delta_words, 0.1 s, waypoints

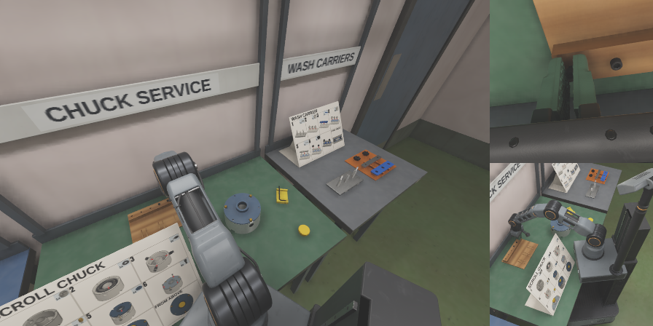R -337 721 596, 1 100 0, -85 1 -52, 8. Base. Head -59 41. Camera 765, 0 65 76, 100 0 0

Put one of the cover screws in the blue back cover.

R up 20 tipaway 0 close 8 B501500500 E501500
